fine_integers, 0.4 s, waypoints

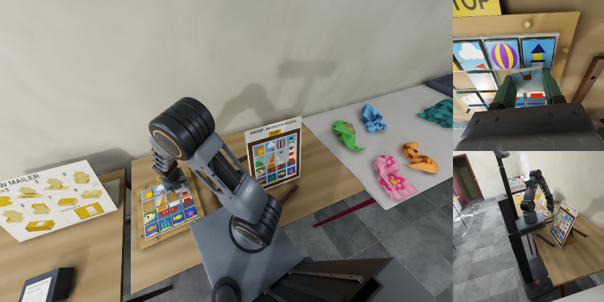R 390 187 63, 1 -1 -100, 5 -100 1, 48. Base. Camera 5 131 753, 53 -29 -80, -48 -88 0
39005,18691,6283,31299,841,150,4841,0,0,0

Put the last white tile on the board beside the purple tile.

37429,22936,5550,31393,-1343,16,4340,19,0,5
